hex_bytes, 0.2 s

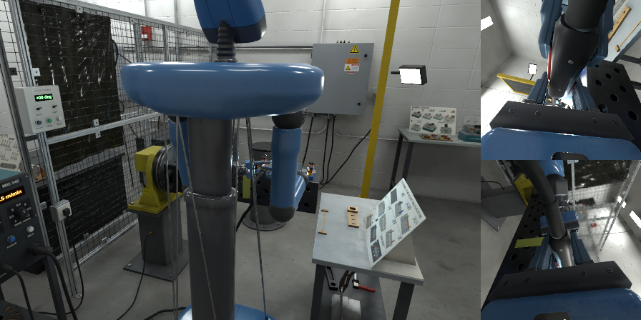R 132 541 1445, -74 7 67, -7 -100 2, 39. L 158 542 1514, 99 -8 10, 9 100 -3, 46. Base. Camera 791, 0 31 95, 100 -1 0

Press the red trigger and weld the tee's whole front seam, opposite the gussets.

7F97FE7ED800800800B1080580180D8008008009A3800800800
